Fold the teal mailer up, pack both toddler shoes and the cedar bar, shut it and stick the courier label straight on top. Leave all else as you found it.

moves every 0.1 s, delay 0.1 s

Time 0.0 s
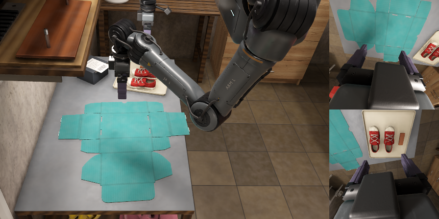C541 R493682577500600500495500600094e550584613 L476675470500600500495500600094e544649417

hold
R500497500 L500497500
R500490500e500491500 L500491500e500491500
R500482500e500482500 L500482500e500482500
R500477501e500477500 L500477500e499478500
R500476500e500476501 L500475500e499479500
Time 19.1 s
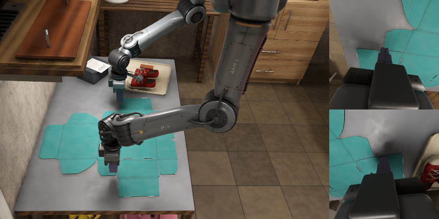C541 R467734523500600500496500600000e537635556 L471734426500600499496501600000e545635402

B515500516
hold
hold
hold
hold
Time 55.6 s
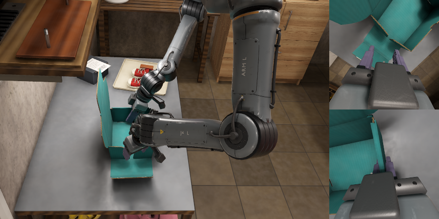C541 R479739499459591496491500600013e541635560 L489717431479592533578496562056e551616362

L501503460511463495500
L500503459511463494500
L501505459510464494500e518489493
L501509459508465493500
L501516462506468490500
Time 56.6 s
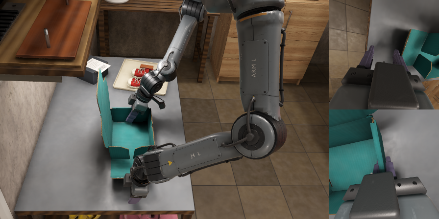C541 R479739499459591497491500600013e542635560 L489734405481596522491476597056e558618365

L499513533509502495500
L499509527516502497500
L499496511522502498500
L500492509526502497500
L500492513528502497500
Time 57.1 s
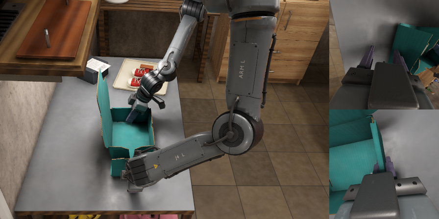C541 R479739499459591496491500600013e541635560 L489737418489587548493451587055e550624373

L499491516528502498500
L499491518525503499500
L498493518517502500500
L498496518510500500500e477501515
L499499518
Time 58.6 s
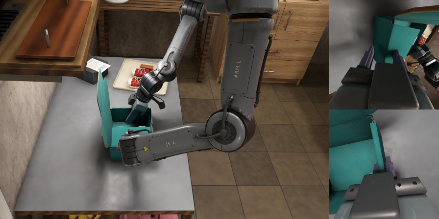C541 R479739499459591497491500600013e541635559 L486723444495579561493439579056e547627377

L499502512488499501500
L498504512487498504500
L496506511484495509500
L497512507484493513500
L498518502485493516500
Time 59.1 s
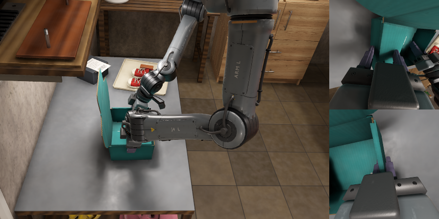C541 R479739499459591497491500600013e541635559 L485724451488591540492459591056e550629382

L498521500488494517500
L498521500489495517500
L498522499488497514500
L498520498487499510500
L498518498486500505500
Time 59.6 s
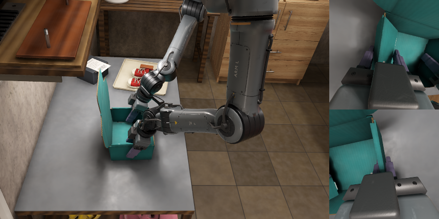C541 R479739499459591497491500600013e541635559 L483734452458590511491484598056e555632389

L499515499486500502500
L499510497491500501500
L499508500497500501500
hold
hold
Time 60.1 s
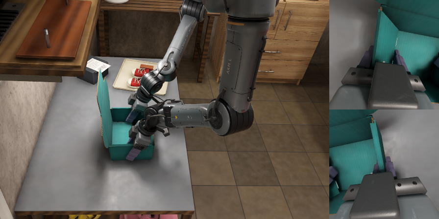C541 R479739499459591497491500600013e541635560 L484738452458591496491500600056e551635398

hold
hold
hold
hold
hold
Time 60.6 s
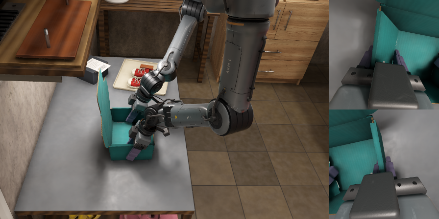C541 R479739499459591497491500600013e541635560 L484738452458591496491500600056e551635398

hold
R498506500501499503540 L498499497500499502490
R497505501504499503540 L498494495500499502490e499498493
R496503503507499504540 L498494490500499502460
R496501503509500504540 L498495488500499502490
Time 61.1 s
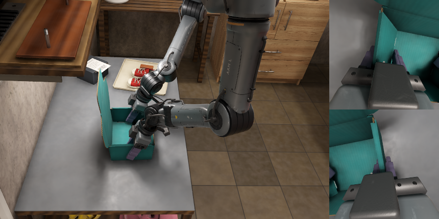C541 R479739499458591499490497599014e541635559 L484737450458591496491500600047e551635397

R498503505509500503540 L499498490500500501490
R500508504507500502540 L500500491500500501462
R500513503504500502530 L500501493
R500517502
R500516504 L500504500
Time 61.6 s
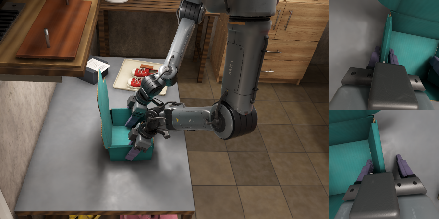C541 R478739499457590506489488599069e539636555 L483736447456590496490500599021e552633394

R500513504 L500507503
R500503503500501502500 L500511503
R500490502497501502500e502499512 L501514504
R500471502e503496521 L501515504499501499494
R500454506e504493526 L501516503498501499500
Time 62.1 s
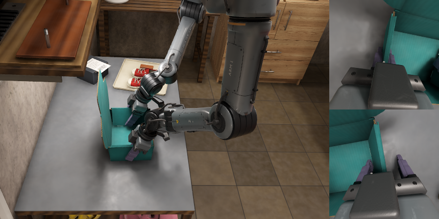C541 R478735499457590503490492599070e540635558 L483738446456590496490500599014e552634394

R506449519499502499500e508488536 L501516500497500500500
R513452537498505497500 L501516500495500501500
R521468557498509495500 L501516500495500501504
R526485568497511493500
R527493575496512492500 L501511501497500501500
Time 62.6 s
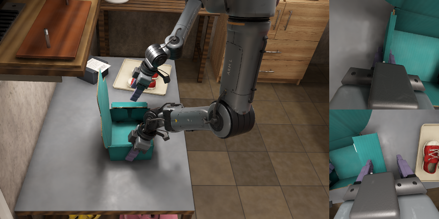C541 R483714513461592504498495600070e546627579 L483739446458590494491502600013e551634396

R527495575496511492500e537459540 L501507501498500501500
R526501570497508494500e527460534 L500506502
R524507565498506496500e517465527
R520510552499504497500
R513511538
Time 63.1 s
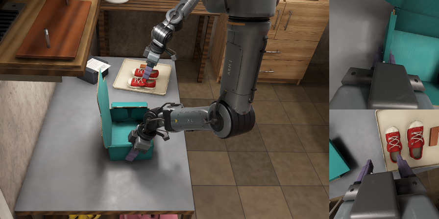C541 R496713552473596504515500599070e563606600 L483739446458591494491502600013e551634395

R507507520500500500500
R502502507
hold
hold
hold
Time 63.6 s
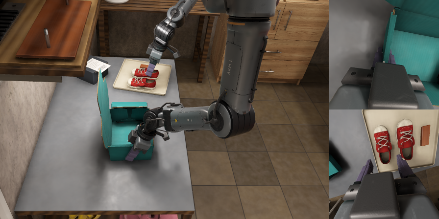C541 R499716562474597504516500599070e564602604 L483739446458591494491502600013e551634395

hold
R500500502
R500500503
hold
hold
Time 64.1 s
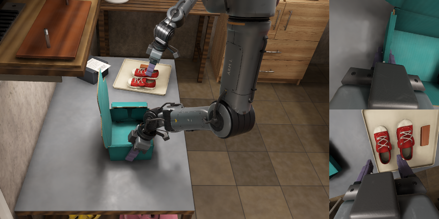C541 R499716562474597504516500599070e564602604 L483739446458591494491502600013e551634395

hold
R485498483489495499486 L500506501498500502513
R470495463478490499500
R460492452472487498500
R461491446468485496500e458523494
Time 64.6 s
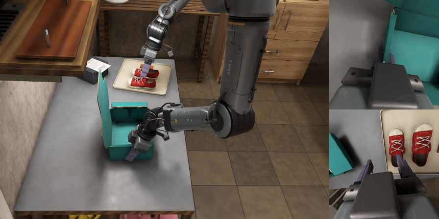C541 R491715551477595481506521598070e560604603 L483739446458591494491502600013e551634395

R464493443467485494500
R472498441468485491500 L500505501
R486510439474487489500 L500504499494499502500
R497522443483490489500 L500502498491499501500
R503527455491494493500 L500504498491500501500
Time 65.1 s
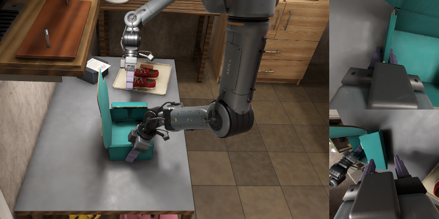C541 R478717519502573432492568573056e535620591 L483738445458590490490506599026e551634396

R502524469498498498500 L499508499493500502500
R503511479505500500500 L500512500
R502498483510500501500 L500517500
R501495485513500501500
R501497486513500501500 L500514500497499502500
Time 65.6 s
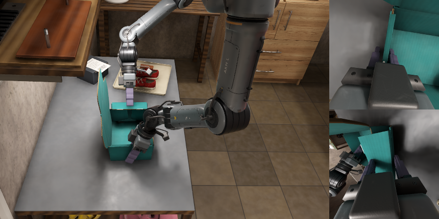C541 R480723503507576435492565576056e528628578 L483739445459590486491511599027e549635399

R501499487512500501500
R501501488512501502500
R499503488513503506500 L499509501498499504500
R498505489514505511500 L499505501499499504500
R498511493514506515500 L499505501
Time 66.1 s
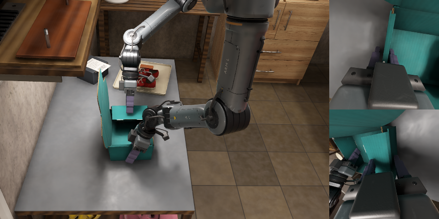C541 R480724495499590456490544589056e531630574 L484739445460591486491511599026e549635398

R498517497512506517500
R498520500510506518500
R497521501509505519500
R498521502510503516500
R499519502512502512500
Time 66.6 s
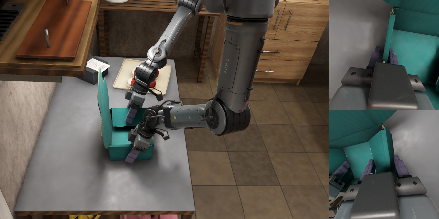C541 R479733493466591476490522597056e538632570 L483739445459590486491511599026e549635398

R499517502515501507500
R499513502515500503500
R499509502509500502500
hold
R499505501
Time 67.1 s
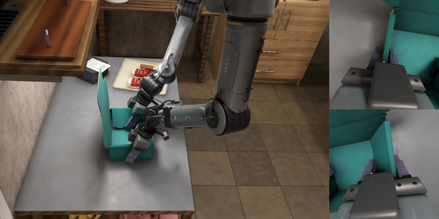C541 R479738493457590495490500599056e536635559 L483739445459590486491511599026e549635398

R499505501500500501500
hold
R498503501500500502460 L499506501498499502505
R498498503500500502460e497499504 L499502500497499502500
R498493506500500502460 L499498500495499503500
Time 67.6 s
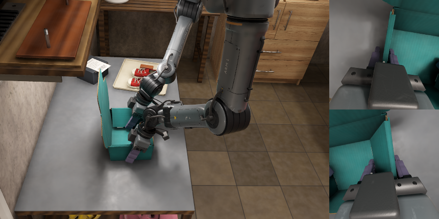C541 R479738494458590496489500599056e536635559 L483739445460590485491512599027e549635398

R498494510 L499496499491499502500
R499497511500500500490 L500497499489499501500
R499499511500500500490 L500498498489499501497
R499500508500500500473 L500499497490500500500
L500500497494500500496
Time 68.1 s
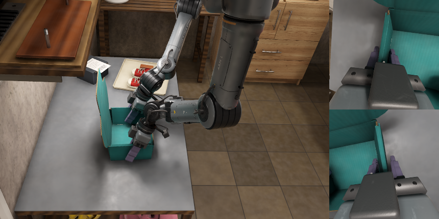C541 R478736498457590495489500599036e536634564 L483737444459587471490527596032e545636404

R499502501 L499501498497500500509
R499505500 L500503499499500500500
R499507500 L500507499499500500490
R500510501 L501509499e496500506
R500513501500500500495 L500511499499500500497
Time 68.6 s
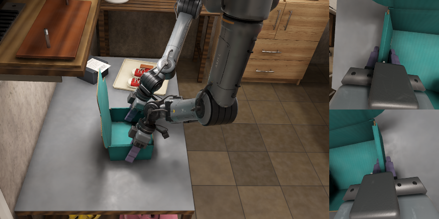C541 R478737499456590495490500599014e536634563 L483738444459586468490530595033e543636407

R500515501501500500500 L500514500
R500515502502500500500 L500516500
R500500501500500500500 L500500501500500500500
L500500501500500500500
hold
